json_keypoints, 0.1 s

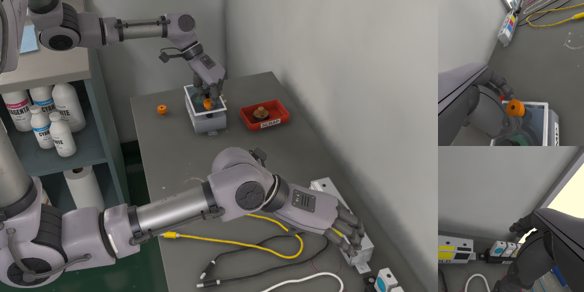R 494 -220 184, 30 -2 -95, 84 -47 27, 96, tips 15 -12 123, 26 105 124, 5 106 125, -16 106 122, -40 102 103. L 415 365 98, 0 1 -100, -59 81 1, 11, tips 15 -29 124, 22 -65 125, 5 -45 63, -12 -43 55, -28 -40 51. Base. Camera 207 -662 838, 16 73 -66, 97 -26 -5
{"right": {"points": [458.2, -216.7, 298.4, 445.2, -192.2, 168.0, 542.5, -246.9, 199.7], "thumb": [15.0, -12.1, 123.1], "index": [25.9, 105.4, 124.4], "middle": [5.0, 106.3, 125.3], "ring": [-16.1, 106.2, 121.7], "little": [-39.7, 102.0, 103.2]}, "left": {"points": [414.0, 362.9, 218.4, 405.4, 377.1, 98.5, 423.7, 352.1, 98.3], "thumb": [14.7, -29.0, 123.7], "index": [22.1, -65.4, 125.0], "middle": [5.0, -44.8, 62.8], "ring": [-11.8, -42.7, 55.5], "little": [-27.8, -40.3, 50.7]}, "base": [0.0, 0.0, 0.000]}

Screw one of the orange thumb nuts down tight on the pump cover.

{"right": {"points": [458.2, -216.7, 298.4, 445.1, -192.1, 168.1, 542.4, -246.9, 199.6]}, "left": {"points": [415.4, 363.7, 219.4, 413.8, 373.7, 99.4, 417.0, 353.9, 99.4], "thumb": [17.2, -47.3, 117.8], "index": [20.6, -46.5, 118.5], "middle": [5.0, -44.8, 62.7], "ring": [-11.6, -42.1, 56.0], "little": [-27.4, -39.7, 51.2]}}
